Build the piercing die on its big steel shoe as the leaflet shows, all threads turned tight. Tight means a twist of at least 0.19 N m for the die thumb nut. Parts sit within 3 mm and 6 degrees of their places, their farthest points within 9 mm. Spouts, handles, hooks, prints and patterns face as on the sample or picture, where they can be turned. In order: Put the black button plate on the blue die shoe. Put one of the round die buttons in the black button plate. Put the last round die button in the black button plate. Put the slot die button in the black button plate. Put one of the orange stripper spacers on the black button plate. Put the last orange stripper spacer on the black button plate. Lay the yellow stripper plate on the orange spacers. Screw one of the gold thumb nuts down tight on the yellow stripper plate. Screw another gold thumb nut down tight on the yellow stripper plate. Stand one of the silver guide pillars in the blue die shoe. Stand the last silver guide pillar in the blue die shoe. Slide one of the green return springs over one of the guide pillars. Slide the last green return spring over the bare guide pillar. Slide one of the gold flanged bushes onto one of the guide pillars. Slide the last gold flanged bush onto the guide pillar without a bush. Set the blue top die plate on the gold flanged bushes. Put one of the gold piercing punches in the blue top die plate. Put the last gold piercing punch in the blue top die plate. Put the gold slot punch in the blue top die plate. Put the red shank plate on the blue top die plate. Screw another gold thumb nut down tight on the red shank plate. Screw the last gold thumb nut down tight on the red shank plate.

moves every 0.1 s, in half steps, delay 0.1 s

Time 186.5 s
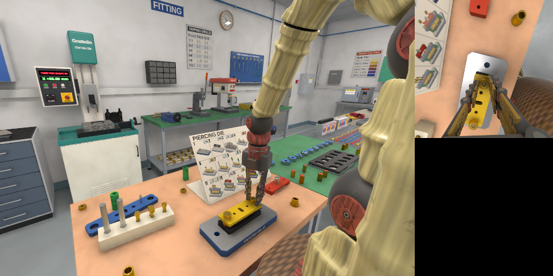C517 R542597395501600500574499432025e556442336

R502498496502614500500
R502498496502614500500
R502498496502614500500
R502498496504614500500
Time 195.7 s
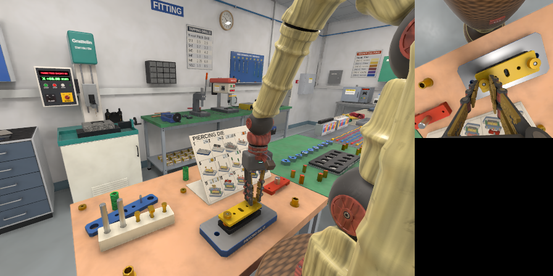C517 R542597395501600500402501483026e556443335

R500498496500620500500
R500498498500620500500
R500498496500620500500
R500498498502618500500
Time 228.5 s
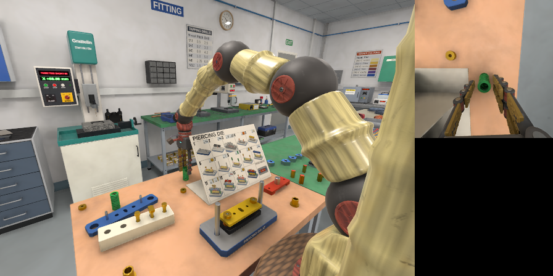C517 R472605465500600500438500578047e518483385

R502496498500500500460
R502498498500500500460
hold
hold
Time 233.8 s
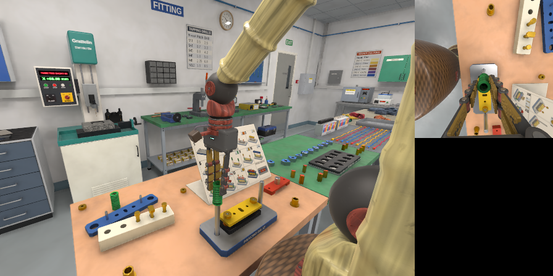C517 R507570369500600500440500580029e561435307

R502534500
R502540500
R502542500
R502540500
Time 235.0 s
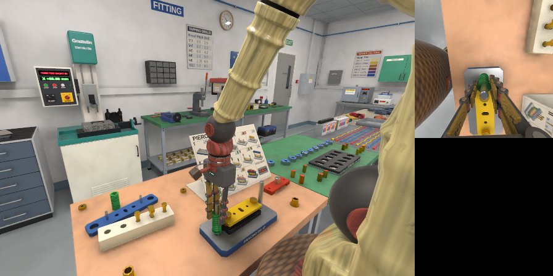C517 R507596368500600500440500580029e547442323

R502506500
R502502498
hold
hold
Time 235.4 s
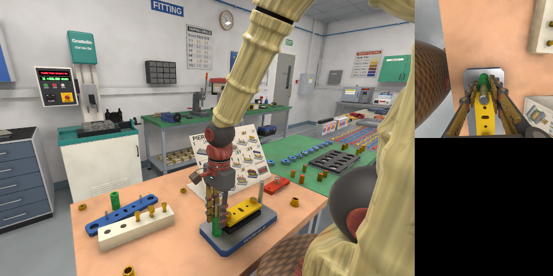C517 R507599368500600500440500580029e546443325

R502500500500500502512
hold
hold
hold
R502500498
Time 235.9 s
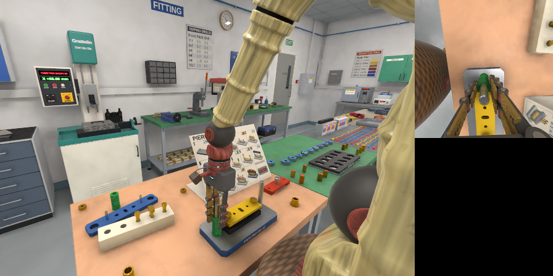C517 R507599369500600499440500580030e546443325

hold
hold
hold
R504486500
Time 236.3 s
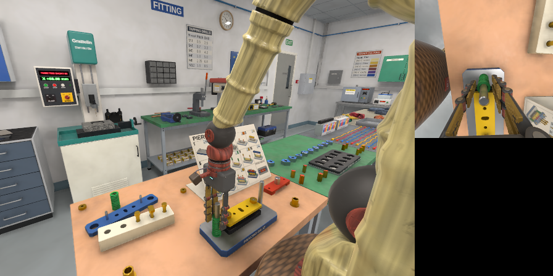C517 R507599368499600500440500580041e546443324

R502468500
R502440500
R500414500
R494396504500500500506
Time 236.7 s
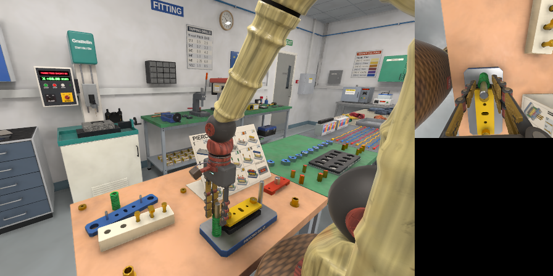C517 R507593369499600500440500580041e549441320

R484392509
R463410518
R438438528498498498500
R416470537
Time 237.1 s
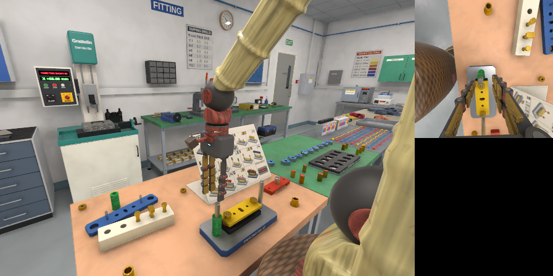C517 R503572370499600500440499580046e557436311

R404498542
R404516540
R406520538
R406520536
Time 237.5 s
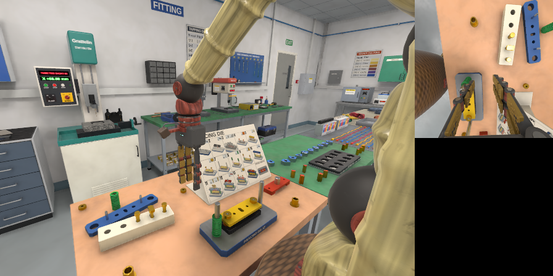C517 R484571378501600499439501579047e545438322

R404520538502498502500
R402520538
R402520538
R402520538
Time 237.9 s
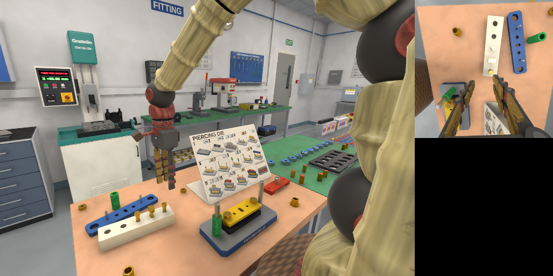C517 R463575386501600500438501579047e529444332

R404520538
R404518538
R402518538
R402520538500498502500
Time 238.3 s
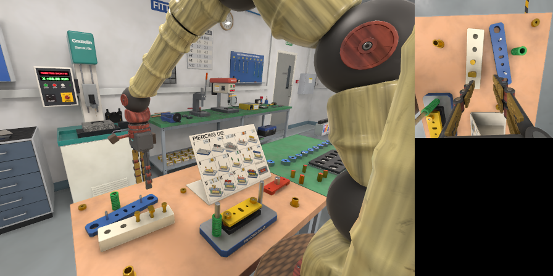C517 R442580394501600500438501578047e513454341

R402522538
R406526538
R408526535
R424528529
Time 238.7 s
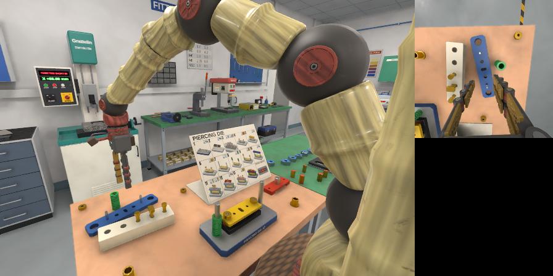C517 R421585402501600499437502578047e498467349

R445528519
R471524512502500504500
R490516505
R502508500
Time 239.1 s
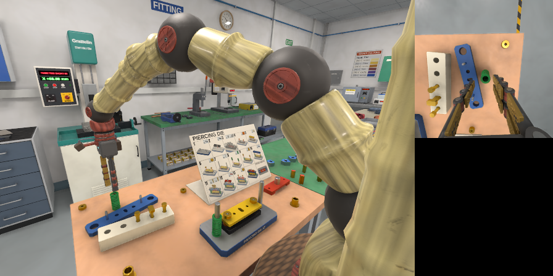C517 R408591406501600499437501578047e489478353

R504504498
hold
R502500500
R502498500
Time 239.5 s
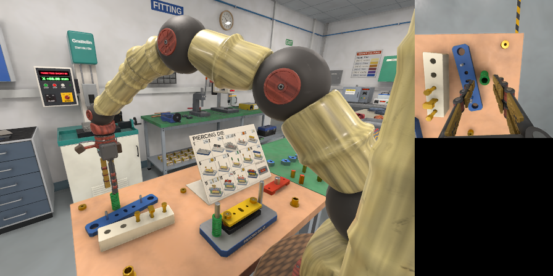C517 R408593406500600500437500578047e489478354

hold
hold
R504516502
R504536504
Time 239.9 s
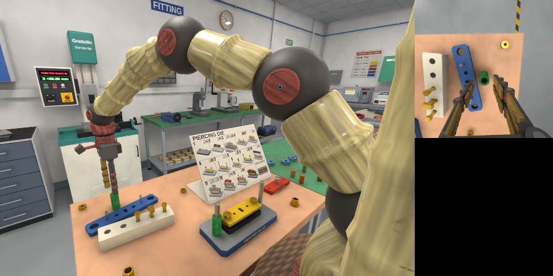C517 R408593406500600500437500578047e489478354

R504548504
R502542502
R502528498
R504514498
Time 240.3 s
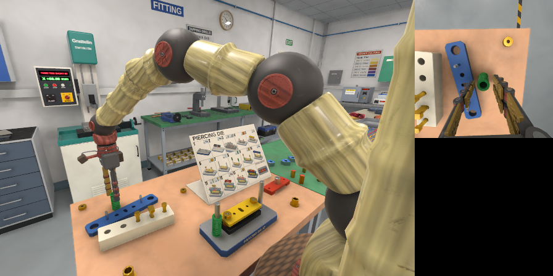C517 R408603407500600500437500578047e487483356

R504504498
hold
hold
R502494500500500500460
R502494500500500500460
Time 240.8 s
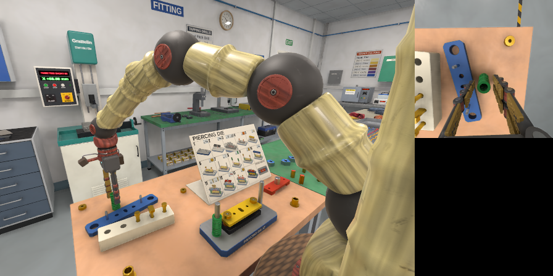C517 R408605407500600500437500578047e486484356

R502496500500500500460
hold
R504496498
R504494498500500500460
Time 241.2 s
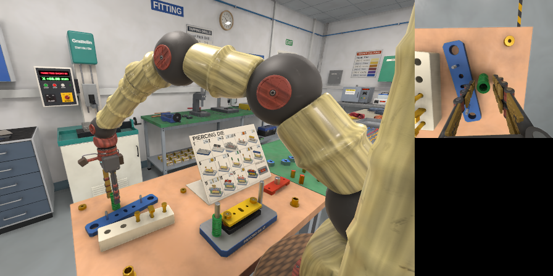C517 R408605407500600500437500578044e486485356

R504494498500500500463
hold
hold
hold
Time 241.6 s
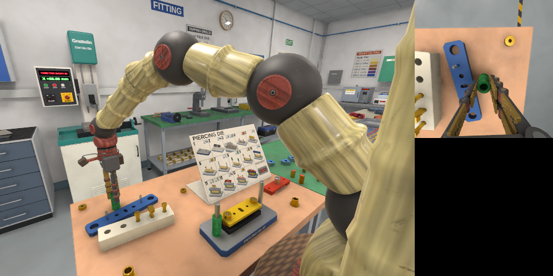C517 R408605407500600500437500578029e486485356

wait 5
R502494500
hold
hold
hold
R506474498
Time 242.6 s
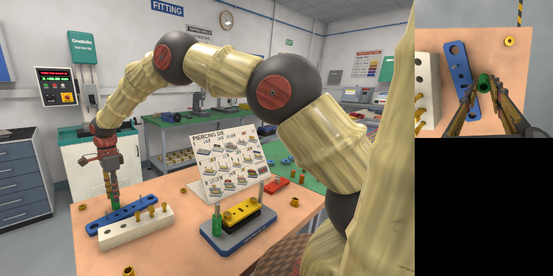C517 R408605407500600500437500578029e486485356

R514454497
R538436492
R565434486
R587438483
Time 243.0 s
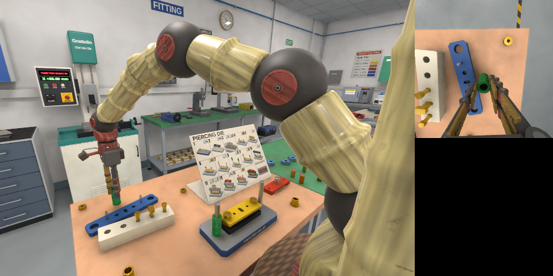C517 R411598406500600500437500578029e490479354

R599452480
R603466480
R603472480
R605472480
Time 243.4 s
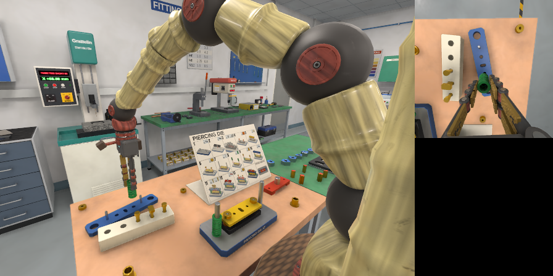C517 R430588403499600500437499578029e504463349

R605474480500502498500
R607474480
R607474484
R607472486
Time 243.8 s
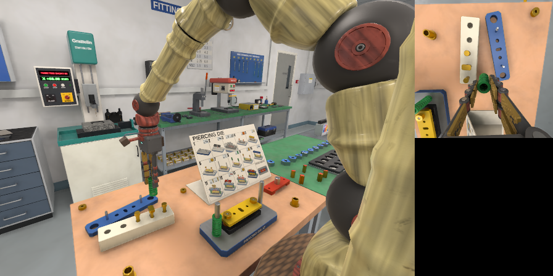C517 R452583400499600500438499578029e518453343

R605474488
R606474492
R608474494
R608474496498502498500
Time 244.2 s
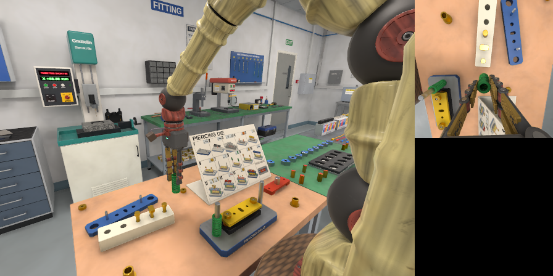C517 R474578398499600500438499578029e532445337

R608474498
R606474502
R606474504
R607474506
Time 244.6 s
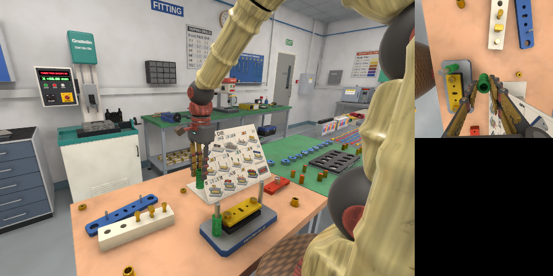C517 R496573397499600500439500579029e545440330

R609474506
R609474506
R608474504
R609476506500502498500
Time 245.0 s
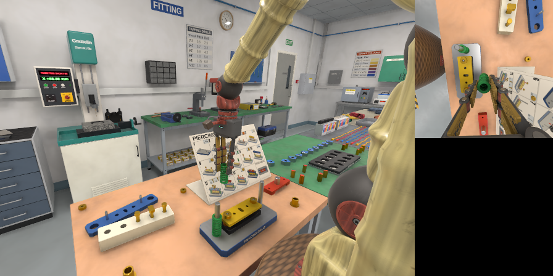C517 R518569399499600499439500579029e554437323

R609478506
R605480506
R598486504
R576498504
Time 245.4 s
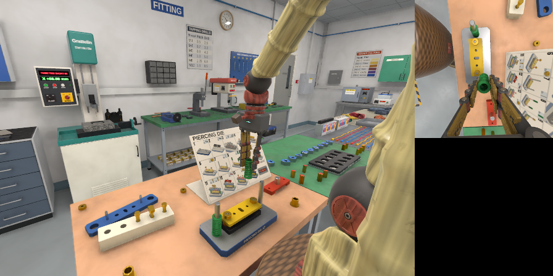C517 R540565400499600499440500580029e560436317

R550510503
R524514503
R508510500
R500504498
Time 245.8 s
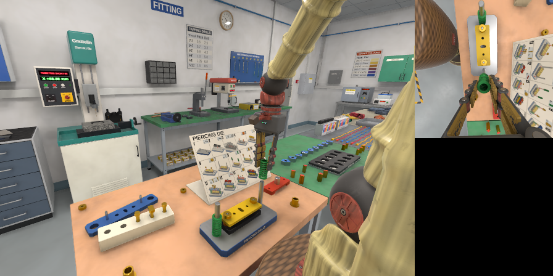C517 R551566401499600499439500580029e561436317

hold
hold
hold
hold
hold
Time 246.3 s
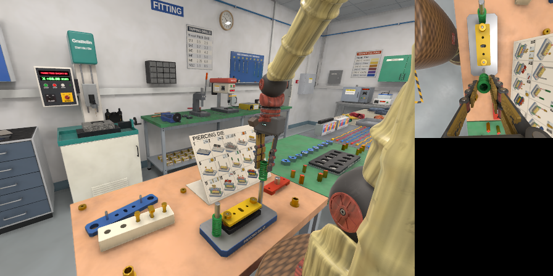C517 R551567401500600499439500580029e561436318

R500498498
hold
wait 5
R500502500
R500508502
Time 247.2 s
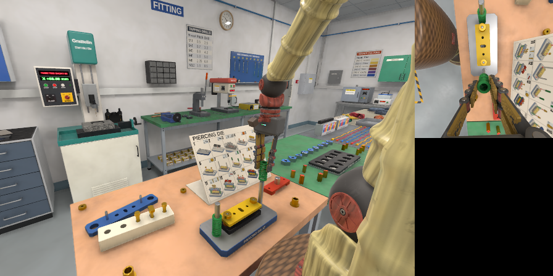C517 R551568401500600499439500580029e561436318

R500510500
R500510500
R502518498502500500500
R502528496
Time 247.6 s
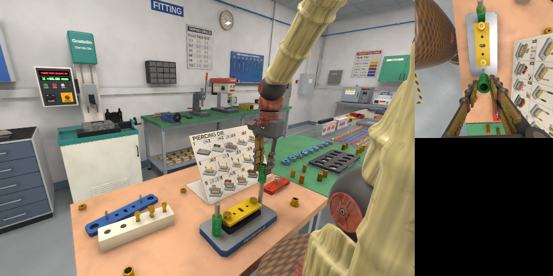C517 R551571402500600499439500580029e561437320

R502536496
R502540498
R502542498
R502540498
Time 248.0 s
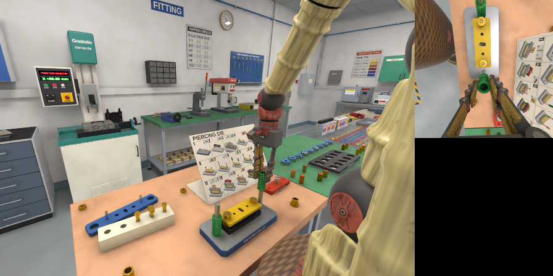C517 R551579402500600500440500580029e561438325

R500540498
R500540498
R502540498
R502540498
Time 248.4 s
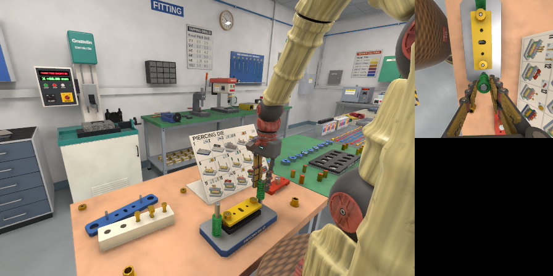C517 R551589402500600500440500580029e560441332

R502538498
R500534498
R500522498
R500512498
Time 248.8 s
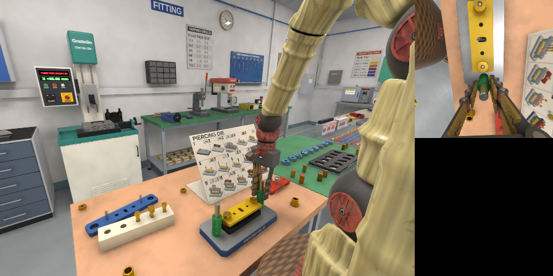C517 R551597402500600500440500580029e559444338

R502504498
R500502498
hold
hold
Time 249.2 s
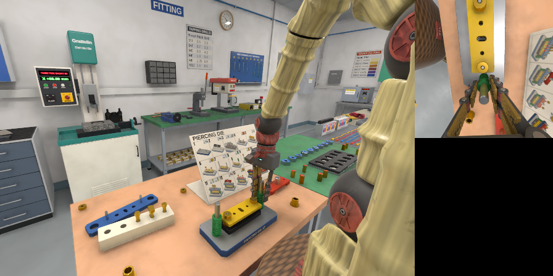C517 R551599402500600500440500580029e559445340

R502500498500500500512
hold
hold
hold
hold
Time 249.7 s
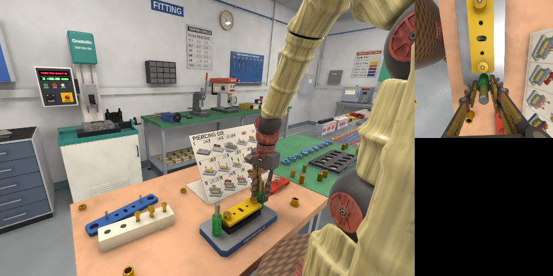C517 R551599402500600500440500580032e559445340

hold
R500494498
R500476498
R498452498
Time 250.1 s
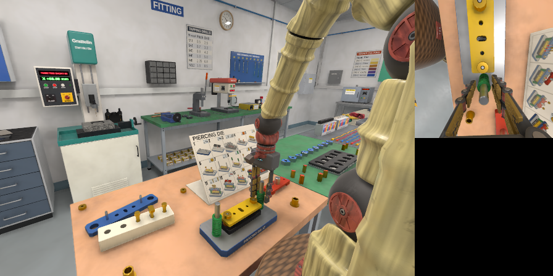C517 R551599402500600500440500580041e559445340

R488424493
R471412488
R441424477
R414450471
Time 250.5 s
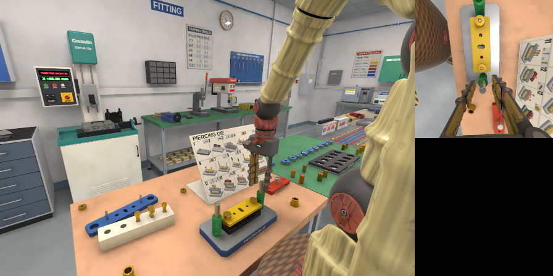C517 R547584400500600501440500580041e559440329

R398478466
R396498464
R396512464500498502500
R396516464
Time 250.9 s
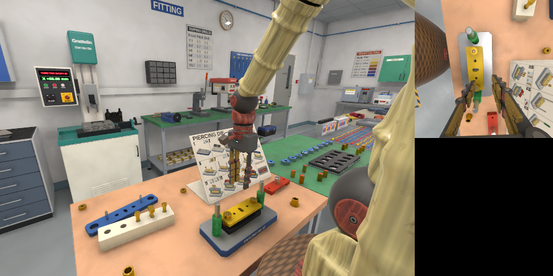C517 R525580393501600501439500580041e556438323

R396518462
R395518460
R397518456
R399518452498498504500
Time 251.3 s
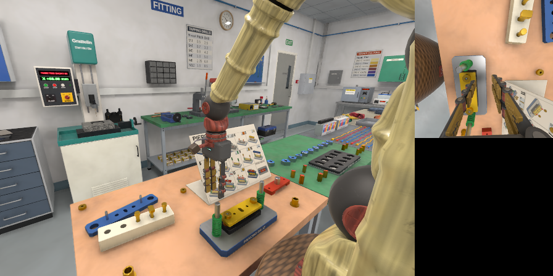C517 R503584385502600501439500579041e548440325

R403518448
R406518441
R410518435
R416520429
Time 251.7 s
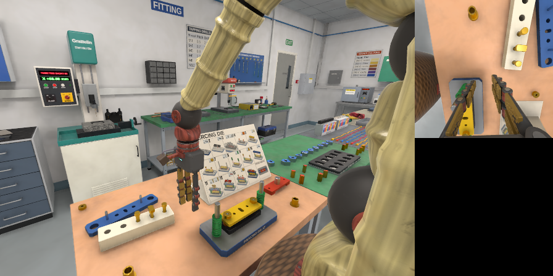C517 R483588373501600501438500578041e539442326

R419520425
R423518420498498502500
R425518416
R427520416
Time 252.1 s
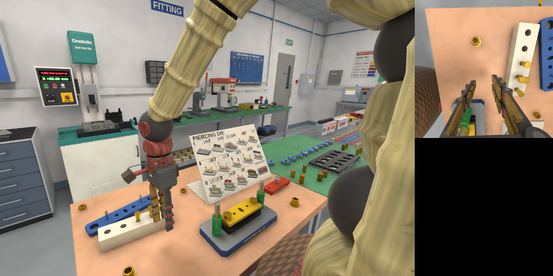C517 R466592357501600501437500578041e529445324

R431524416
R435526422
R450528437
R467528458
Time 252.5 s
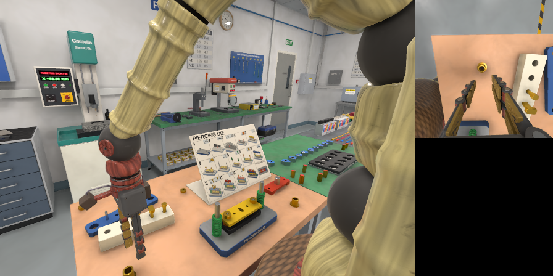C517 R452597340501600501437500578041e519449319

R485522479
R498516492
R502508498
R504504500
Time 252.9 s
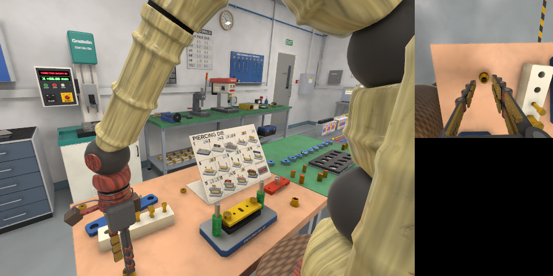C517 R448602336501600500437500578041e513452318

R502500500
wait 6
R504496500
hold
hold
R504498498
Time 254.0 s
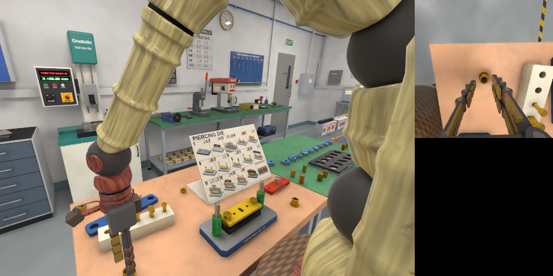C517 R449603337500600500437500578041e513452319

R504500498
R504514500
R502528502
R502536502
